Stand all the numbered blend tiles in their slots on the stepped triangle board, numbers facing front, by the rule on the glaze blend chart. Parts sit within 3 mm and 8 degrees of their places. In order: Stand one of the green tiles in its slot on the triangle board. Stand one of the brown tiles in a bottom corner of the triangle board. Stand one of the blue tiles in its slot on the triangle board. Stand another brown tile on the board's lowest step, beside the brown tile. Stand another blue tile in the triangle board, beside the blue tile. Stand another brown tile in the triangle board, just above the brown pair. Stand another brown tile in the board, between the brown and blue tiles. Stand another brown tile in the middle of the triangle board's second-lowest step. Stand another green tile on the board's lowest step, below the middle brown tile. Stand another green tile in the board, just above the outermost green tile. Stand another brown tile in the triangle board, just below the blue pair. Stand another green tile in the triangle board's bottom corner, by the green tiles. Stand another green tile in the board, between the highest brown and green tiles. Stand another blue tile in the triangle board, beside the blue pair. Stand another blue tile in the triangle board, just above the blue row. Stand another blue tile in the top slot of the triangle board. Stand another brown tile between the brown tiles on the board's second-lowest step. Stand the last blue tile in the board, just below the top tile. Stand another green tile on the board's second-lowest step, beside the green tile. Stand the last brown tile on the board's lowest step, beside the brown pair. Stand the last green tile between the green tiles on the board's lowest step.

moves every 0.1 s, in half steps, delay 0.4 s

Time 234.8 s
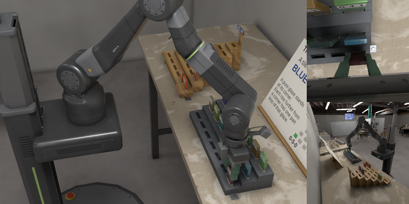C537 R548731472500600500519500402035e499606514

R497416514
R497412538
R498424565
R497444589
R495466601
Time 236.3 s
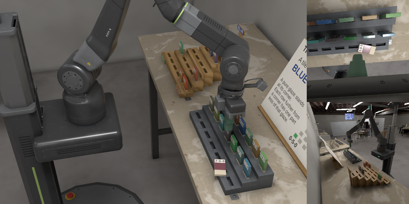C537 R548706495500600500519500402000e484590531

R494498489500492500540
R492498486500484500540
R490500486500476500540
R489500482500470500535
R488500475500464498500
R487502471500462498500
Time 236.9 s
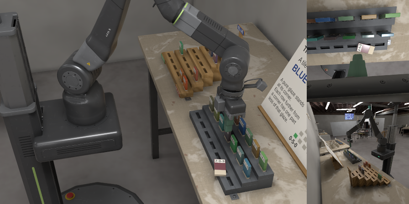C537 R547706493500600500524500403006e484591531

R485504471500462500500
R487510475498462500500
R488518477498462500500
R491526482500462500500
R492532486500462500500
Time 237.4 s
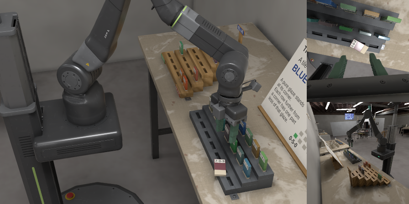C537 R544707487500600500552500415051e483591528

R492534490500462500500
R493534493500460500500
R496534497500460500500
R498536500500462500500
R498534502500462500500
